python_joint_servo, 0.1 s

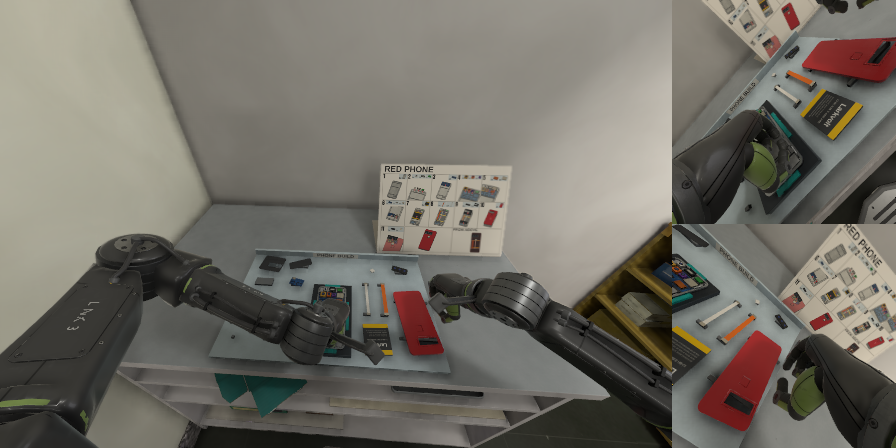R joints 34 56 -40 131 40 -82 48, 426 -215 70, 1 1 -100, 99 14 1, 5, tips 17 33 106, 18 61 108, 6 44 75, -10 40 66, -21 39 60. L joints 81 26 -107 129 33 -82 98, 369 20 24, 0 0 -100, -97 25 0, 0, tips 17 -40 106, 20 -50 107, 7 -45 63, -10 -41 56, -22 -41 51. Torso joints 376. Base. Camera 109 4 558, 79 6 -61, 7 -100 0
right.servo_j([0.596, 0.982, -0.701, 2.285, 0.698, -1.424, 0.840])
right.gripper.move(0.005)
right.move_thumb(0.017, 0.033, 0.106)
right.move_index(0.018, 0.061, 0.108)
right.move_middle(0.006, 0.044, 0.075)
right.move_ring(-0.010, 0.040, 0.066)
right.move_little(-0.021, 0.039, 0.060)
left.servo_j([1.419, 0.456, -1.871, 2.245, 0.577, -1.431, 1.704])
left.gripper.move(0.000)
left.move_thumb(0.017, -0.040, 0.106)
left.move_index(0.020, -0.050, 0.107)
left.move_middle(0.007, -0.045, 0.063)
left.move_ring(-0.010, -0.041, 0.056)
left.move_little(-0.022, -0.041, 0.051)
torso.move(0.376)
base.move(0.000, 0.000, 0.000)

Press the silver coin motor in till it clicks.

right.servo_j([0.595, 0.983, -0.701, 2.287, 0.697, -1.424, 0.841])
right.move_thumb(0.018, 0.033, 0.106)
right.move_index(0.018, 0.062, 0.108)
right.move_middle(0.006, 0.044, 0.074)
right.move_little(-0.022, 0.039, 0.059)
left.servo_j([1.429, 0.461, -1.859, 2.259, 0.592, -1.441, 1.701])
left.move_thumb(0.018, -0.033, 0.106)
left.move_index(0.019, -0.060, 0.107)
left.move_middle(0.006, -0.044, 0.072)
left.move_ring(-0.010, -0.040, 0.062)
left.move_little(-0.021, -0.040, 0.056)
base.move(0.000, 0.000, 0.001)
